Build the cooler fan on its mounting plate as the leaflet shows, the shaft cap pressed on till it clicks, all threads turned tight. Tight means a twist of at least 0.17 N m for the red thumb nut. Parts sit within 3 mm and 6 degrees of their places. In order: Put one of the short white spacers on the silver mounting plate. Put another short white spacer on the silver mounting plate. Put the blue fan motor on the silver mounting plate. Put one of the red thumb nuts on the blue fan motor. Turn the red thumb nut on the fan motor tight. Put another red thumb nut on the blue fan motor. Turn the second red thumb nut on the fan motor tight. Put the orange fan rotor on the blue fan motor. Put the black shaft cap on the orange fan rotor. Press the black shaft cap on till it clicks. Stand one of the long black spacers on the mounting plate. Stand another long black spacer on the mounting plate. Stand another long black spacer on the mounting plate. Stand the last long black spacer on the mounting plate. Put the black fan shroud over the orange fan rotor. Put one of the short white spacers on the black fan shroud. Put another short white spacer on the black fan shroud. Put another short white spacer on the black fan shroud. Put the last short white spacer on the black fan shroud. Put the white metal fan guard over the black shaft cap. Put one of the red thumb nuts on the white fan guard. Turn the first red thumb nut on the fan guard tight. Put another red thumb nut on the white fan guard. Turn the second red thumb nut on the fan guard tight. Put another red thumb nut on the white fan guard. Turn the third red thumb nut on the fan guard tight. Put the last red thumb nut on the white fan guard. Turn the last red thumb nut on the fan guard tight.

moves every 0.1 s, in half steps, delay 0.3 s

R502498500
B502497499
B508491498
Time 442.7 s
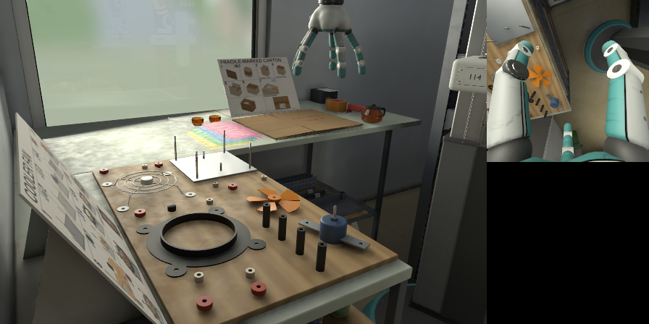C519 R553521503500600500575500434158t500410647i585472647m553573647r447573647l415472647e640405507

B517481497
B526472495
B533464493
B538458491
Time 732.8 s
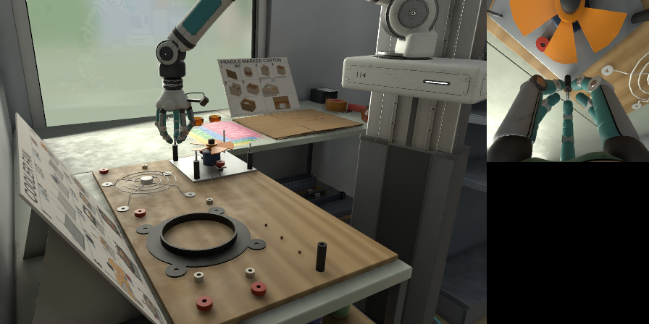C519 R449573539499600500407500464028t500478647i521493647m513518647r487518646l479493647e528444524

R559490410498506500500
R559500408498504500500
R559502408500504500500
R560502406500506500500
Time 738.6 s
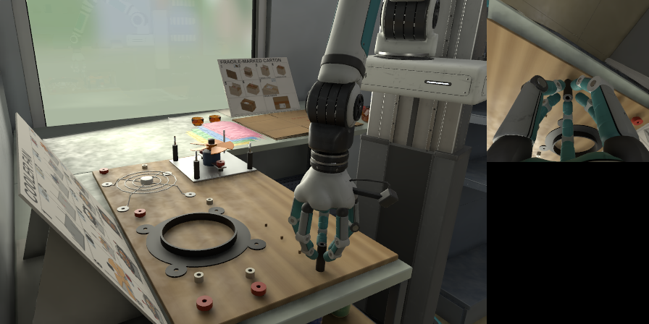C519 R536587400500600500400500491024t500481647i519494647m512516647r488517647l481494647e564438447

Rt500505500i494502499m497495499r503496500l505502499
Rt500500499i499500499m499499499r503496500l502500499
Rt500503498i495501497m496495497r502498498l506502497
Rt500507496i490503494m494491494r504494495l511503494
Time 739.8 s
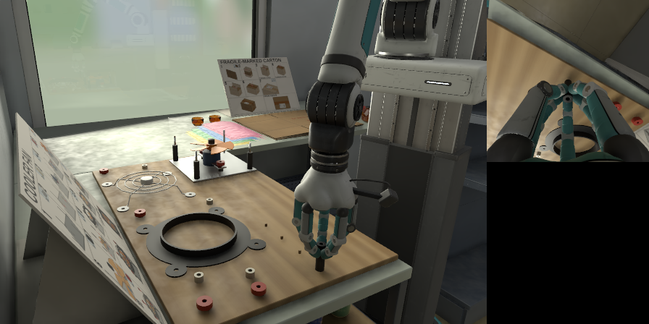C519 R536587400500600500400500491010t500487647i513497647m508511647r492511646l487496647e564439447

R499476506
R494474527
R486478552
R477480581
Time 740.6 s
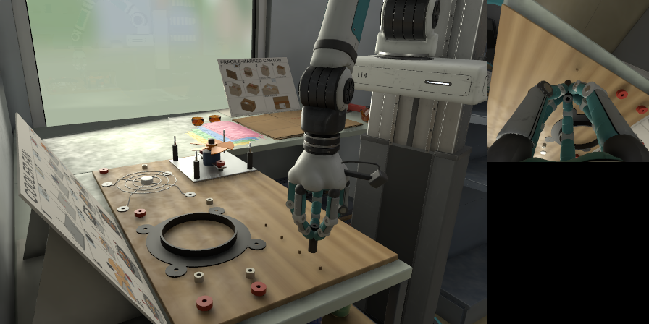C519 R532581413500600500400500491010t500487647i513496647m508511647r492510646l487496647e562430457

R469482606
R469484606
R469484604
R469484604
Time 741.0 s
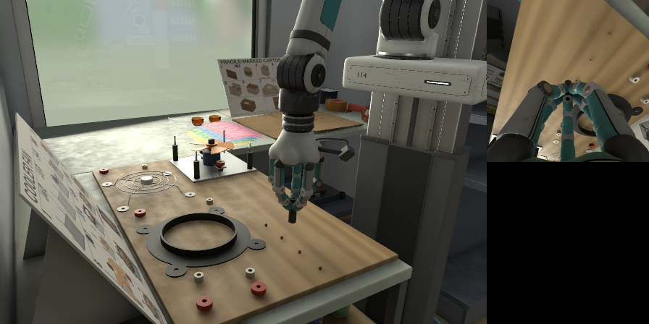C519 R525578435500600499400500491010t500487647i513496647m508511647r492510646l487496647e558424469

R469484606
R469484606i485502492r507492495l515503491
R469484604
R469484604
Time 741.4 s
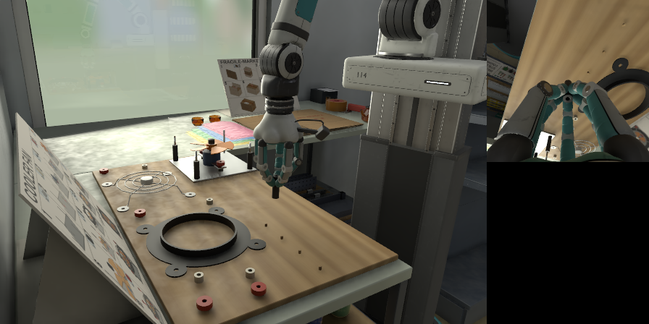C519 R518575457500600499400500491010t500487647i513496647m508511647r492510646l487496647e554420482

R469484604
R469484604
R469482604
R469482604
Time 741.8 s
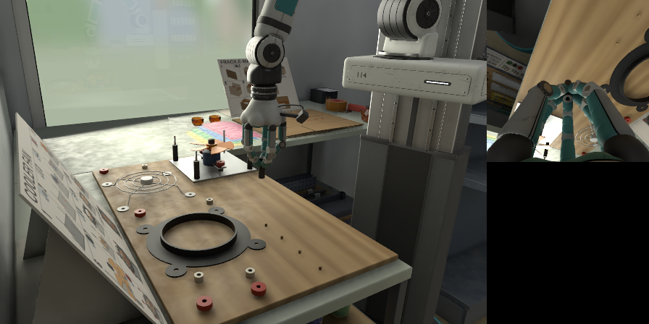C519 R511572479500600499400500491010t500487647i513496647m508510647r492511646l487496647e552417495

R469484604
R469484604
R469484604
R469484604
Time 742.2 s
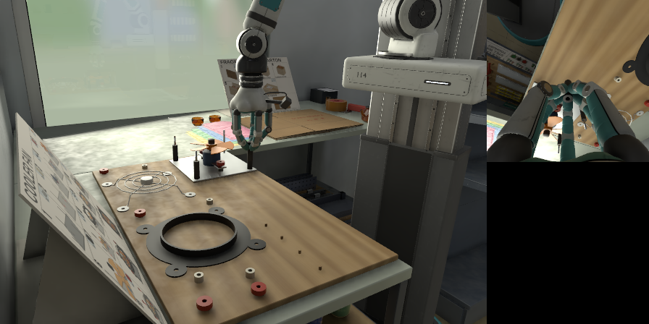C519 R504568502500600499400500491010t500487647i513496647m508510647r492510646l487496647e552416507

R469484604
R469484604
R469484602
R469484602
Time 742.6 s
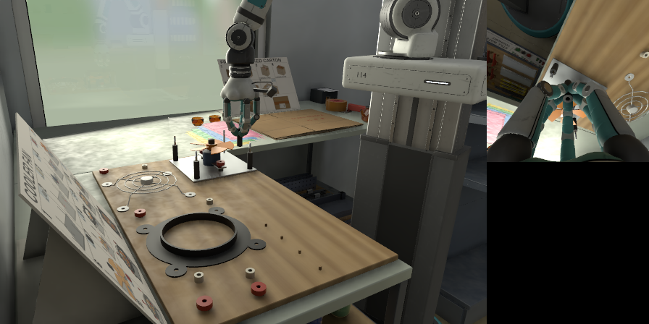C519 R497565524500600499400500491010t500487647i513496647m508510647r492510646l487496647e551417518

R471484603
R473488595502502500500
R477494579m491489493
R484502552
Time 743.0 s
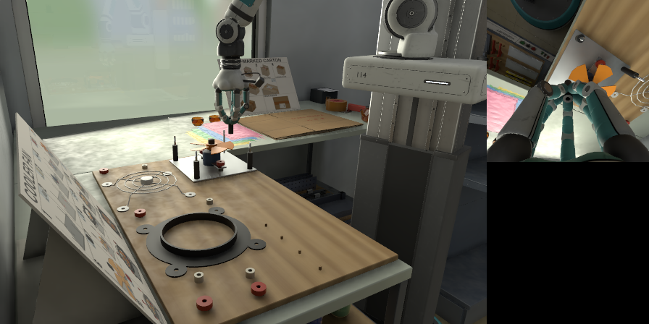C519 R490562546500600499400500491010t500487647i513496647m508510647r492510646l487496647e550420528

R494510525
R499512508
R502512500
hold
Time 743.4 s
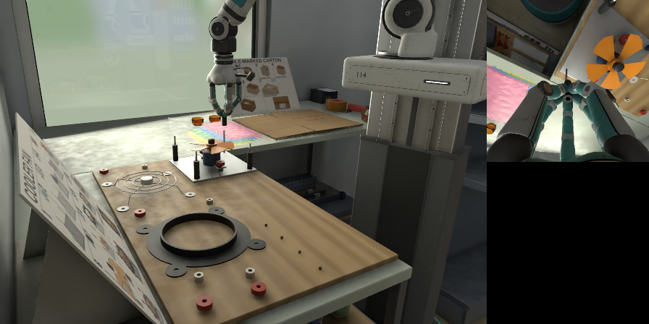C519 R485562561500600500400500492010t500487647i513496647m508511648r492511646l487496647e547424534

R502502498
hold
hold
hold
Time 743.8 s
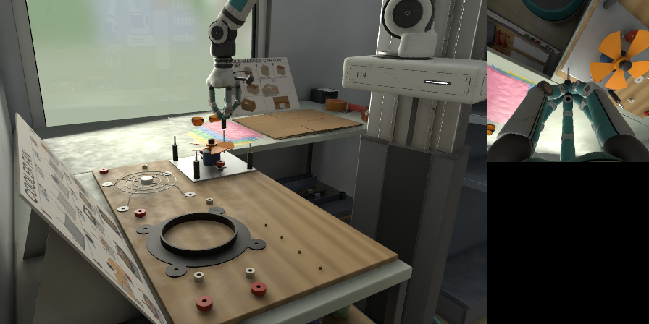C519 R485564562500600500400500492010t500487647i513496647m508511648r492511646l487496647e546425535

hold
hold
R503498496
hold
R503498496
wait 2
R502502498
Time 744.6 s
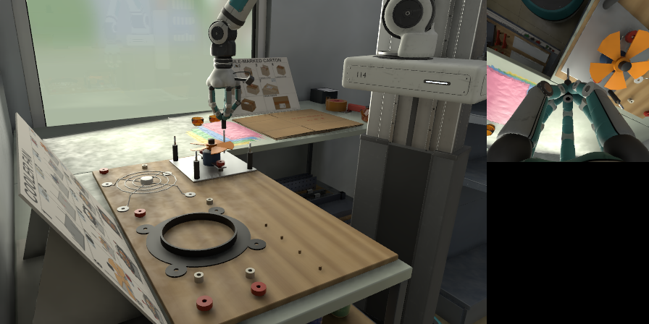C519 R485564561500600500400500492010t500487647i513496647m508511648r492511646l487496647e546425534

R502508498
R502510498
R502508498
R502504498l515502492
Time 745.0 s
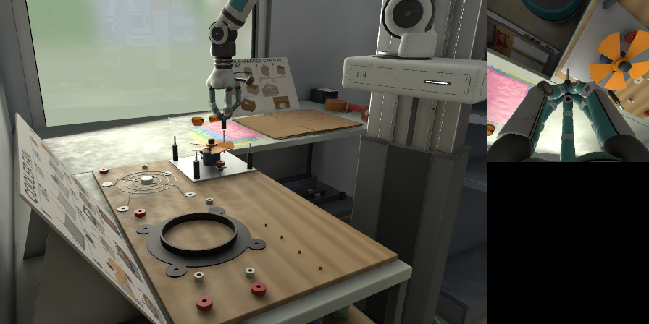C519 R485565561500600500400500492010t500487647i513496647m508511648r492511646l487496647e546425535

hold
R502498500
hold
R502500500
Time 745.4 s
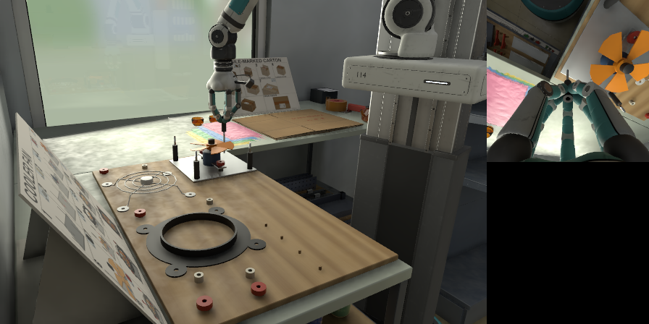C519 R485567561500600500400500492010t500487647i513496647m508511648r492511646l487496647e545426535

R502508498
R502520498
R502532498
R502542500
R502546500
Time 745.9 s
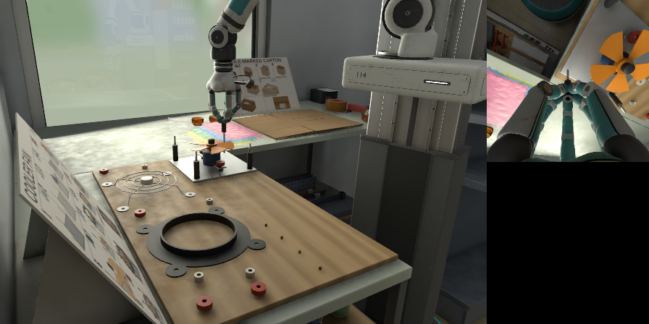C519 R485568561500600500400500492010t500487647i513496647m508511648r492510646l487495648e544427535

R502546498
R502544498
R502538498
R502526500
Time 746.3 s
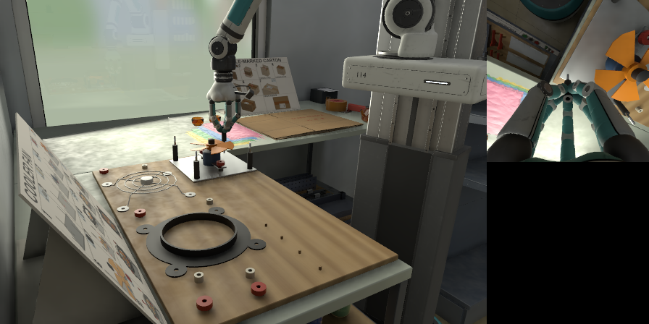C519 R485576561500600500400500492010t500487647i513496647m508511648r492510646l487495648e541431537

R502514500t500508496i489502494m494491494r505494496l512503494
Rt500503499i496501498m498497498r502498499l504501498
R500500498t500499500i501500500m500501500r500501500l499500500
Rr500501500
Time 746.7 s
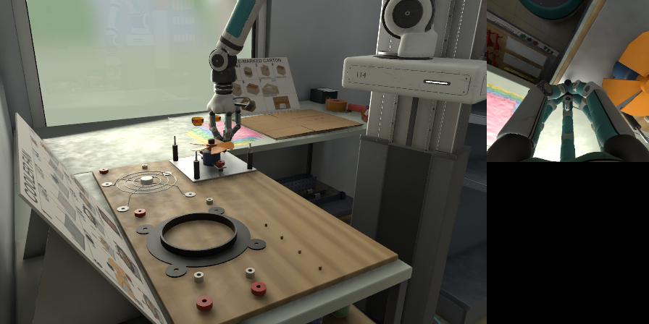C519 R485585561500600500400500492010t500487647i513496647m508511648r492510646l487495648e536437539

Rm500501500r500501500
Rt500499500i501500500m501501500r499501500l499499500
Rt500497499i503499499m502502499r498503499l497499499
Rt500493499i507497499m504506499r496505500l493498499
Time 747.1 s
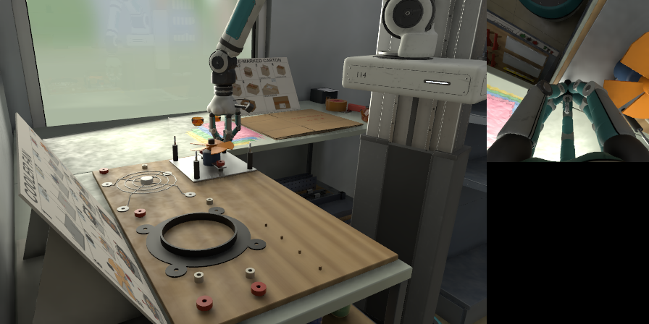C519 R485585561500600500400500492013t500485647i514496648m508512648r491512647l486495648e536437539

Rt500493499m504506499r496506500l493498499
Rl495499500
Rt500499500i502500500r499502500
hold
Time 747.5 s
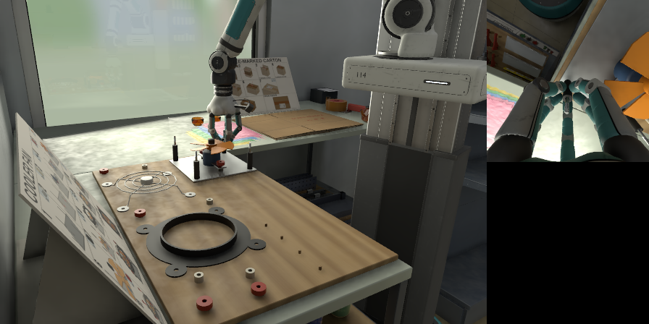C519 R485586561500600500400500492022t500481646i518494647m511515647r489515646l482494647e536438539

hold
Rl501500500
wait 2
R502486500
R502472500t500498500i502499500m501501500r499502500l498499500
R502456498t500494500i505498500m503504500r497504500l494498500
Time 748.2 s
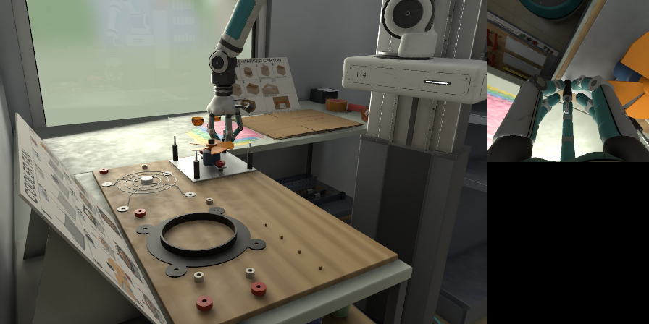C519 R485586561500600500400500492028t500478646i521493647m513518647r487518646l479493647e536437539

R503446496t500491500i508497500m505507500r495507500l491497500
R501440492500498500500t500490500i510497500m506509500r494509500l490497500
R502442486498496500500t500489500i511496500m507509500r493510500l489497500
R500446474500494500500t500489500i511496500m507509500r493510500l489496500
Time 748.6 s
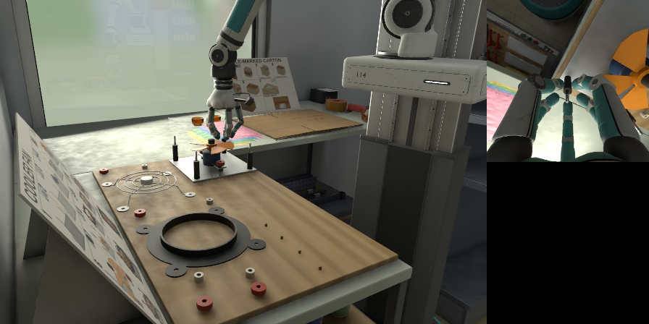C519 R485577561500600500400500492037t500473646i525492646m515521646r485521646l475492647e540432537

R500452464500492500500t500489500i511496500m507510500r493510500l488496500
R500464451500488500500t500489500i511496500m507510500r493509500l488496500
R501478445500486500500t500489500i512496500m507510500r493509500l489496500
R500490439500486500500t500489500i512497500m507509500r493509500l489496500
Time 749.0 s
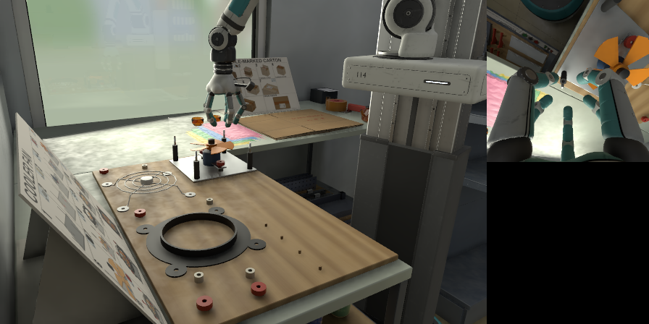C519 R485566556500600500401500487065t500459646i538487646m523532646r476533646l462488647e545425532

R498498439498486500500t500489500i512497500m507509500r493510500l489497500
R498502439498486500500t500489500i511497500m507510500r493510500l489497500
R497502441500486500500t500489500i511496500m507510500r493510500l489497500
R500502439500486500500t500489500i511496500m507510500r493510500l489496500
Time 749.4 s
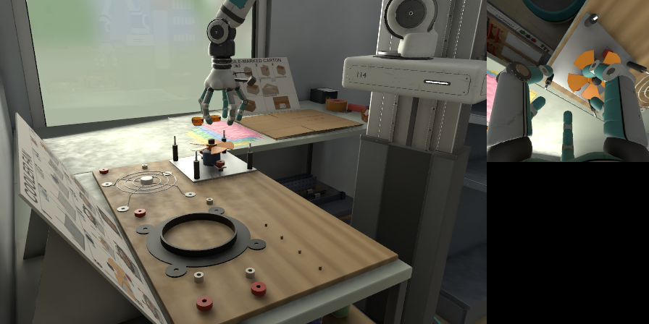C519 R484563545500600500402500479089t500447646i550484647m531542647r469542646l450484647e547422527

R500502439500486500500t500489500i511496500m507509500r493510500l488496500
R500502439500486500500t500489500i511496500m507509500r493509500l488496500
R498502439500486500500t500489500i511496500m507509500r493509500l489496499
R499502441498486500500t500488500i511496500m507510500r493509500l489496499
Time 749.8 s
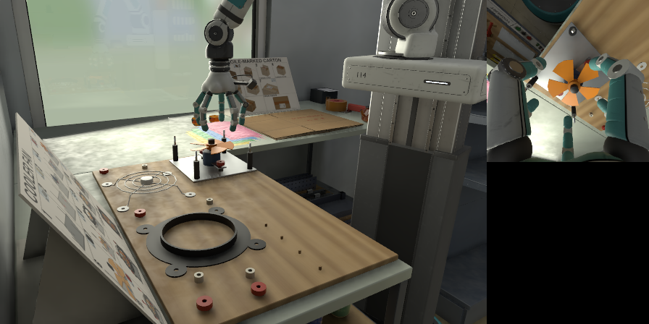C519 R484564532500600500405500468118t500433647i563479647m539554647r461554647l437480647e546421521

R499502441498486500500t500489500i511497500m507509500r493509500l489497500
R499502441500486500500t500492501i510497500m506509500r494509500l490497500
R500502439500486502500t500494500
R500502439498486502500
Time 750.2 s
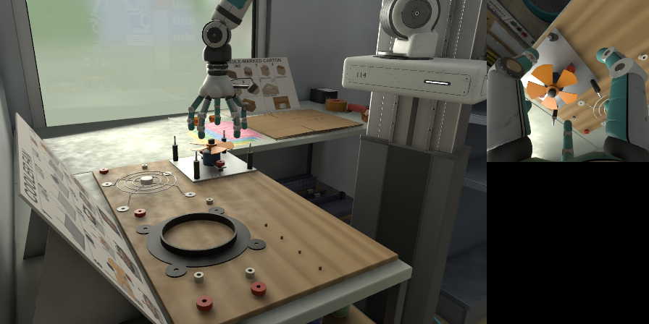C519 R483565518500600500410500457151t500416647i579474647m549567647r451567647l421474647e545421514

R499502441498486500500
R497502441500486500500
R497502441500486500500
R499500441500486500500
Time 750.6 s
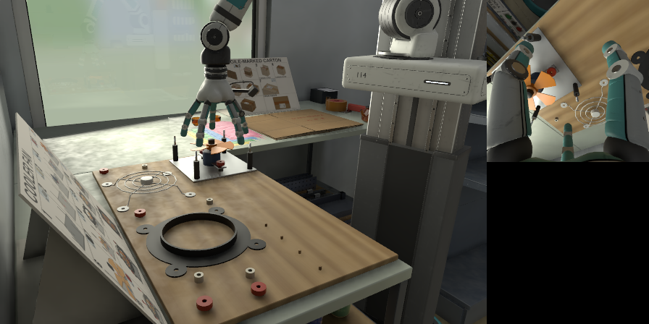C519 R483566504500600500414500448158t500410647i586472647m553573647r447573647l415472647e544422507

R499500441498486500500
R500502439498486500500
R499502441500486500500
R497502441500486502500
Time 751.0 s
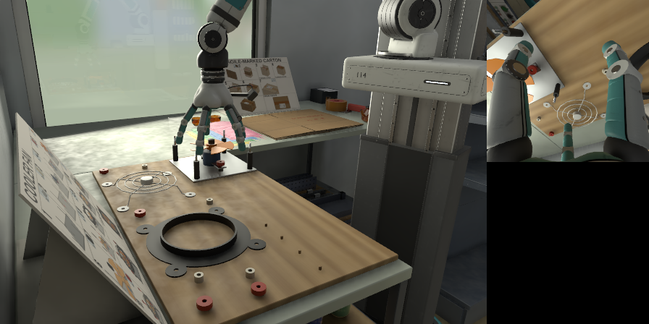C519 R482566492500600500420500439158t500410647i586472647m553573647r447573647l415472647e543423501

R497502441500486502500
R497502441498486500500
R499502441498484500500
R499502441500484500500
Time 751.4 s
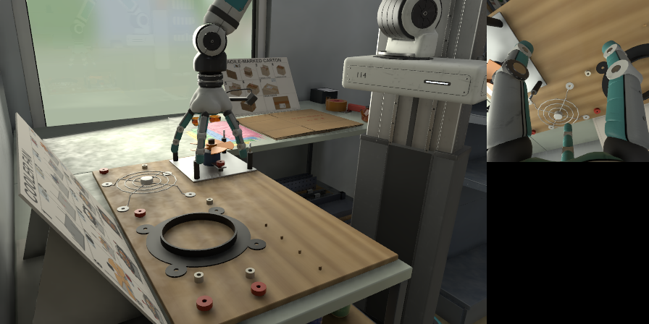C519 R481567478500600501427500431158t500410647i586472647m553573647r447573647l415472647e543425494

R497500441500486500500
R499502441500486500500
R499502441498486500500
R499502441498486500500
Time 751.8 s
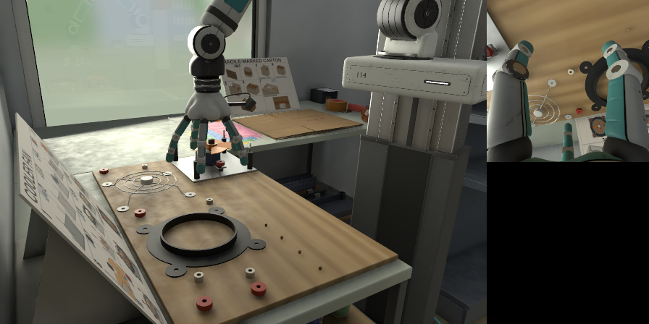C519 R481568465500600501435501424158t500410647i586472647m553573647r447573647l415472647e542427488

R497502441500486502500
R497502441500486502500
R497502441498486500500
R497502443498486500500
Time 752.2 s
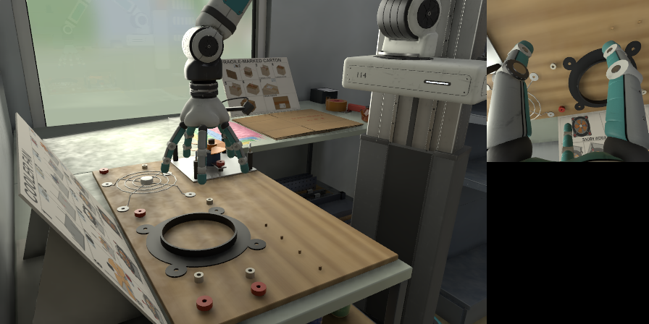C519 R480569452500600500444500417158t500410647i586472647m553573647r447573647l415472647e542430481

R499502443500486500500
R497502441500486500500
R499504441500486500500
R498508447498488500500
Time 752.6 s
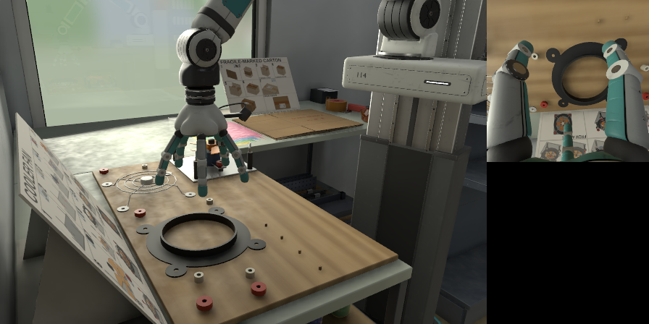C519 R480570440500600500453500412158t500410647i586472647m553573647r447573647l415472647e542434475

R499512455498490500500
R500516476500494502500
R501516492
R500510502
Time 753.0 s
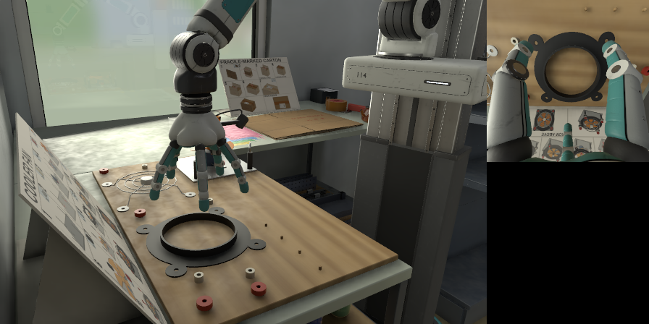C519 R479571429501600500460500408158t500410647i586472647m553573647r447573647l415472647e542438470

R499504504498500500500
hold
hold
hold
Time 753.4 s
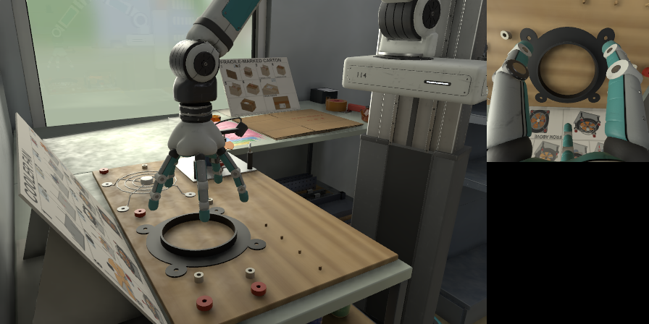C519 R479574427500600500462500408158t500410647i586472647m553573647r447573647l415472647e541441468

hold
hold
R499498504
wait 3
R502506502
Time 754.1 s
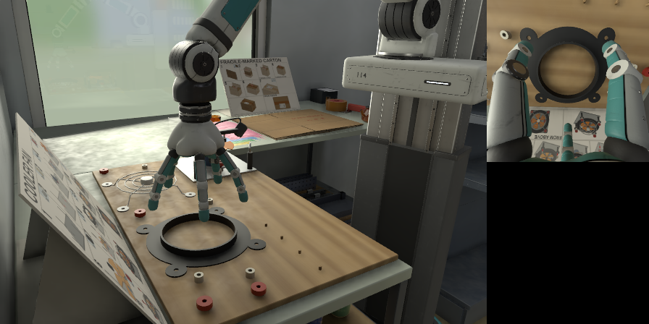C519 R479574427500600500462500408158t500410647i586472647m553573647r447573647l415472647e540441468

R502518502
R502536502
R502550502
R502558502
R502556502
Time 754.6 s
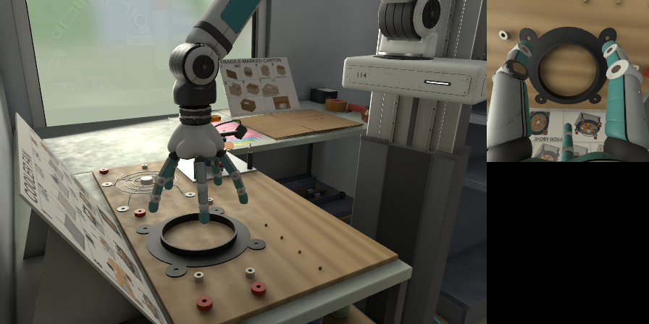C519 R479576427500600500462500408158t500410647i586472647m553573647r447573647l415472647e540442468

R502546502
R502534502
R500522502
R502516502
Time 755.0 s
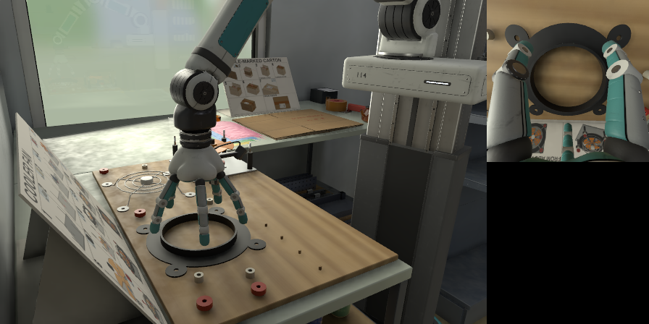C519 R479589427500600500462500408158t500410647i586472647m553573647r447573647l415472647e536452465

R502508502
hold
hold
Rt500504500i497501500m498497500r502497500l503501500
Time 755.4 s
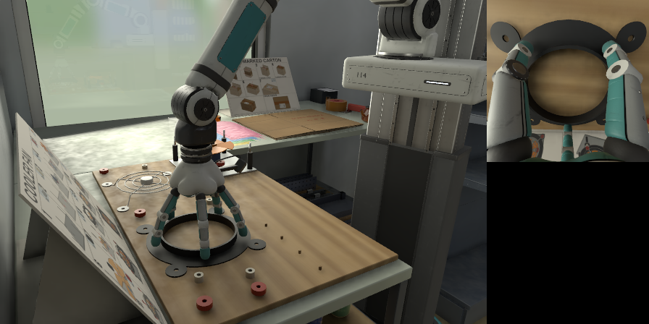C519 R479595427500600500462500408158t500410647i586472647m553573647r447573647l415472647e535455464

Rt500507500i493502500m496494500r504494500l507502500
Rt500510500i491503500m494492500r506492500l509503500
Rt500510500i490503500m494492500l510503500
Rt500503501i499501501m499499501r501499501l502501501
Rt500503502i493502503m495493503r506492503l508503503
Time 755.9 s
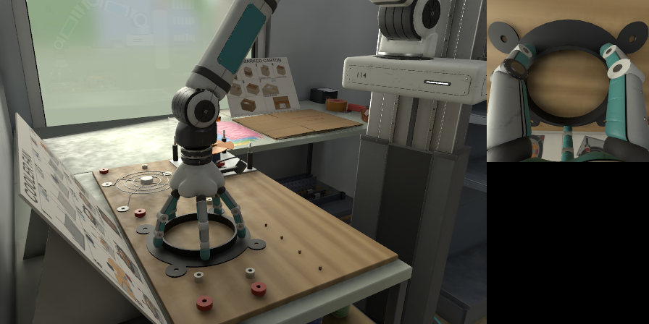C519 R479595427500600500462500408152t500417647i580474647m550568647r450568647l421474647e535455464

Rt500507503i485504504m491486504r510485504l515505504
Rt500510503i482505504m489484504r512484504l518505504
Ri483506503m489486503
Rr510486503
Rm489487503l516506503
hold
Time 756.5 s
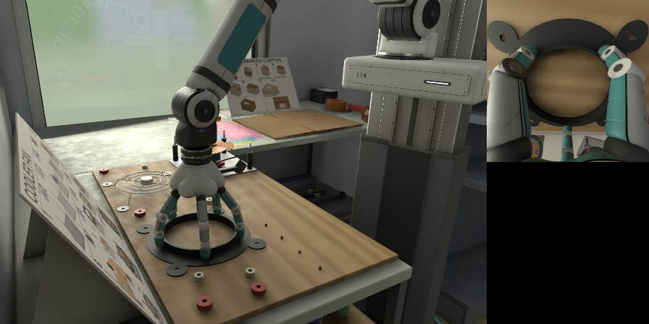C519 R479595427500600500462500408149t500417648i578474647m549566647r451567647l422474647e535455464

hold
R500484500
R502468502
R502442514
R501424533
R498422561
R498438587
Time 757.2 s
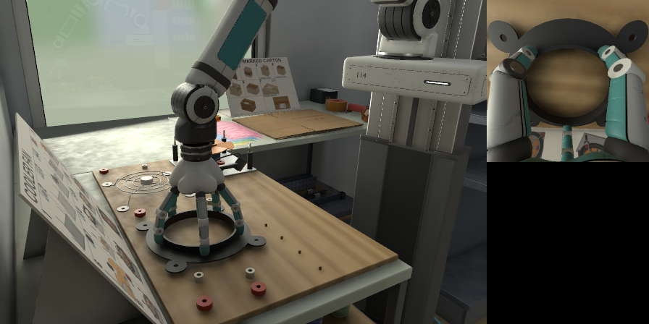C519 R479592427500600500462500408149t500417648i578474647m549566647r451567647l422474647e536452465

R500458603500502498500
R499472609
R498480611
R500480611502502500500
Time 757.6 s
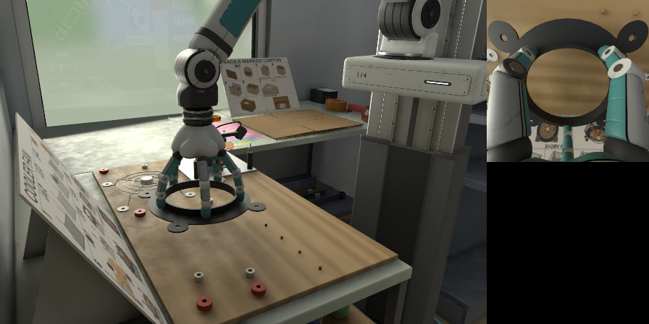C519 R479576442500600499462499408149t500417648i578474647m549566647r451567647l422474647e539437477

R500480611r511487503
R500480611
R500480611
R500480611500502500500
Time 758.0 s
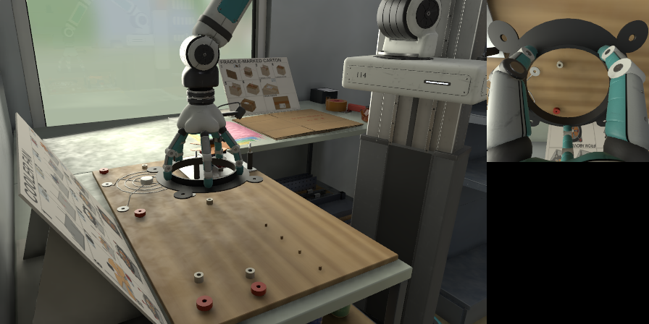C519 R478572465500600500461500408149t500417648i578474647m549566647r451567647l422474647e540430489

R501480609
R501480609
R501480609502502500500
R500480611
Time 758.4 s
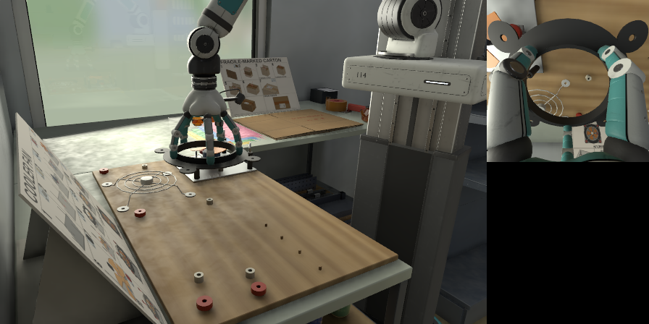C519 R478568486500600499460499408149t500417648i578474647m549566647r451567647l422474647e541426498

R500482611
R501488608
R501506595
R501522579500502500500
